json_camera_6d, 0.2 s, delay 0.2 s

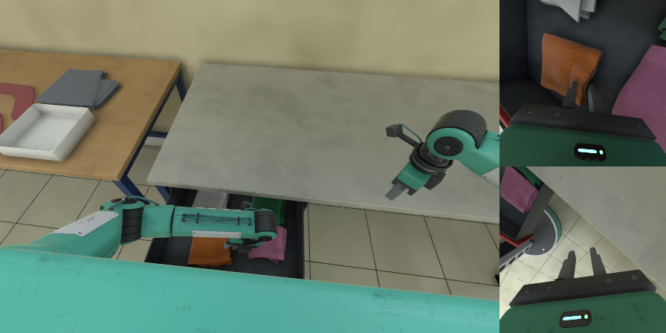R 377 63 576, 0 58 81, 73 -56 39, 29. L -67 279 781, -52 53 67, 85 27 45, 22. Base. Head 6 54. Camera 1470, 0 -58 -81
{"right": {"position": [0.377, 0.063, 0.576], "rotation": [-0.680, -0.594, 0.429, 0.733, -0.555, 0.393], "gripper": 0.029}, "left": {"position": [-0.067, 0.279, 0.781], "rotation": [-0.051, -0.804, 0.593, 0.851, 0.275, 0.447], "gripper": 0.022}, "base": [0.000, 0.000, 0.000], "head": [0.098, 0.947]}

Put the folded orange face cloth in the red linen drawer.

{"right": {"position": [0.377, 0.063, 0.576], "rotation": [-0.680, -0.594, 0.429, 0.733, -0.555, 0.393], "gripper": 0.029}, "left": {"position": [-0.057, 0.265, 0.762], "rotation": [-0.054, -0.806, 0.589, 0.924, 0.183, 0.335], "gripper": 0.025}, "base": [0.000, 0.000, 0.000], "head": [0.097, 0.947]}
